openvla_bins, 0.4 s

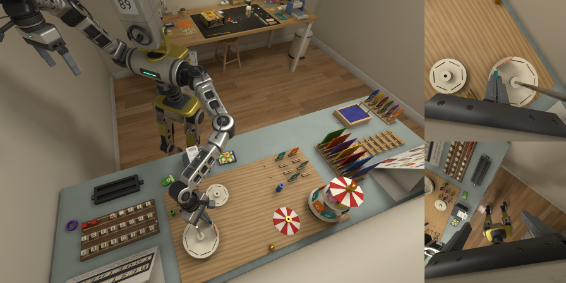R -485 -244 619, 2 58 82, -90 -35 27, 110. L -24 309 763, 40 67 62, -45 73 -51, 1. Base. Camera 921, -2 -58 -82

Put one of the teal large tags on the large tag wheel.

128 128 128 128 128 128 255 129 129 129 128 127 129 0 128 128 128
